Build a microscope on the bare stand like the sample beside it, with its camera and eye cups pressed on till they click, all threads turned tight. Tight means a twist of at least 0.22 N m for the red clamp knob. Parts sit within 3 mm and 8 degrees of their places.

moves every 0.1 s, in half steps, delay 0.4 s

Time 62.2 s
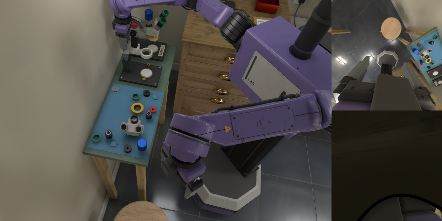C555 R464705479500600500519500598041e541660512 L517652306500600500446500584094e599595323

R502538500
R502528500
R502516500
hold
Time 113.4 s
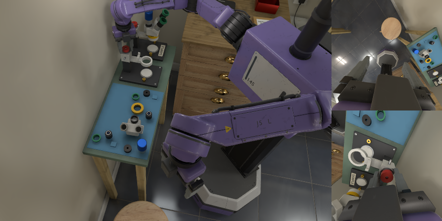C555 R464712478500600499405500468041e541663512 L517652306500600500446500584094e599595323

R502500500500616498500
R502500500500588498500
R502500500500566498500
R502500498500554498500
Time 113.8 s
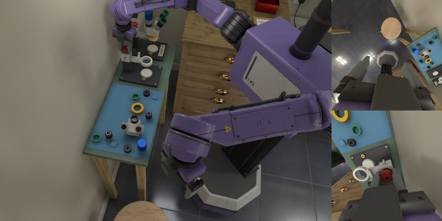C555 R464712478500600499408500539033e541661513 L517652305500600500446500584094e599595323

R502500498500550498500e496504497
R502500498500554498500
R502500498498578498500
R502500498498602498500
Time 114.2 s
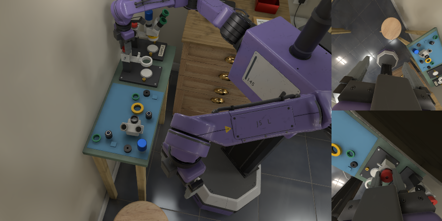C555 R464712478499600500443500582033e541660513 L517652305500600500446500584094e599595323

R502500498498600498500
R502500498498582498500
R502500498498564500500
R502500498498554500500
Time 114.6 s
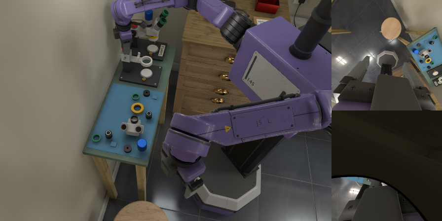C555 R464712478499600500472500596033e541660513 L517652306500600500446500584094e599595323

R502500498498550500500
R502500498498554500500
R502500498498580500500
R502500498498608500500
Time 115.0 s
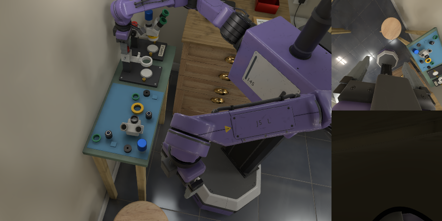C555 R464712479500600500520500598033e541659513 L517652306500600500446500584094e599595323

R502500498498630500500
R502500498498642500500
R503500496498646500500
R503500496498640500500
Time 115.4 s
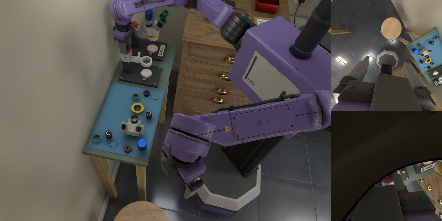C555 R464712479500600500550500586033e541658513 L517652306500600500446500584094e599595323

R503500496498602500500
R501500496498552500510
R501500496498480500508
R500498498500418500500
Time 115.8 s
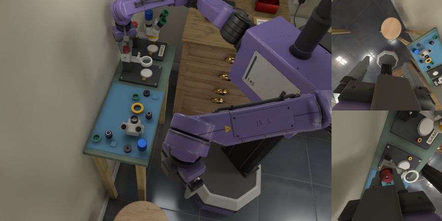C555 R464712479500600500596500530033e541657513 L517652306500600500446500584094e599595323

R500498500500378502500
R500500502500360502500
R500500502500356500500
R500500500500354500500e500512498
